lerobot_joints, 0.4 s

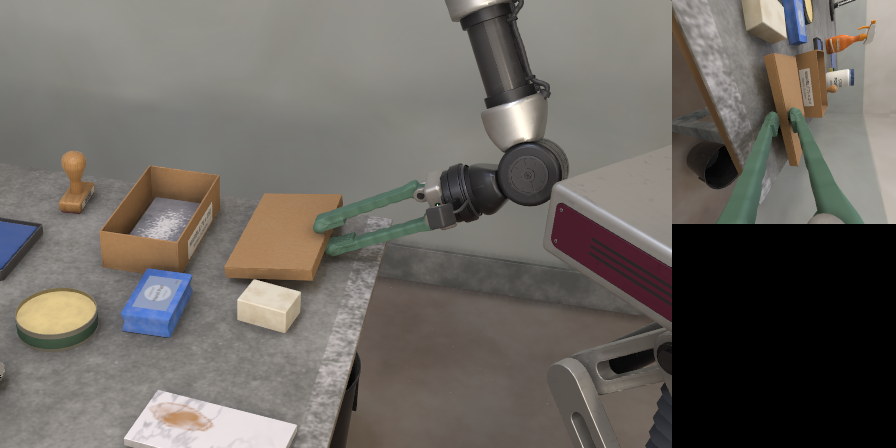R joints -13 75 8 138 -21 -89 68, 428 258 35, 63 62 -48, 33 34 88, 16. Torso joints 230. Camera -425 867 689, 69 -50 -52, -56 -83 5
{"j1.pos": -13.4, "j2.pos": 74.8, "j3.pos": 8.2, "j4.pos": 138.2, "j5.pos": -20.8, "j6.pos": -89.2, "j7.pos": 67.6, "grip.pos": 17, "t1.pos": 230.2}

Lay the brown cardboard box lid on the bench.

{"j1.pos": -13.2, "j2.pos": 73.9, "j3.pos": 8.3, "j4.pos": 138.4, "j5.pos": -20.8, "j6.pos": -87.8, "j7.pos": 68.1, "grip.pos": 27, "t1.pos": 230.3}
